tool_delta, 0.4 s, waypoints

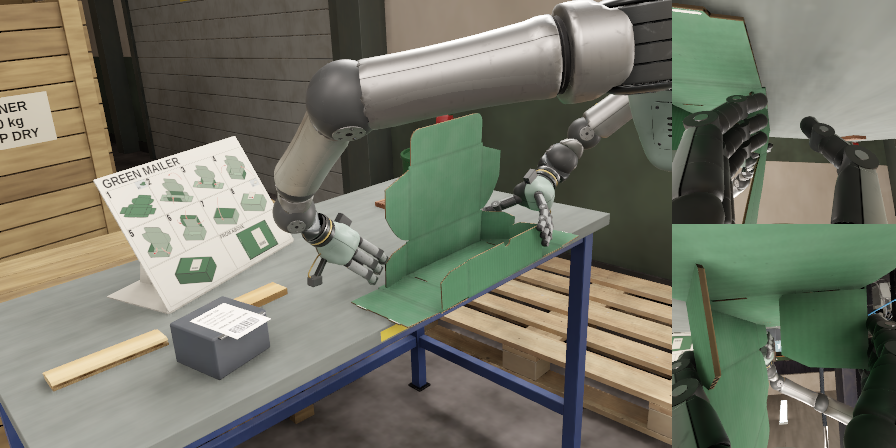R 344 482 1281, -67 46 -58, 66 -1 -75, 126, tips 0 -92 134, 23 83 141, 0 85 139, -23 83 141. L 21 493 1149, 52 70 49, -68 -1 74, 33, tips 0 26 145, 23 -25 146, 0 -25 147, -23 -24 147. Base. Camera 541, -3 33 94, 100 8 0

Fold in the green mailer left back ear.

R502500501500500500499t500511506i500490504m500494503r500491504 L494478507501498501499t500499500i500501500m500500500r500500500 B500500500
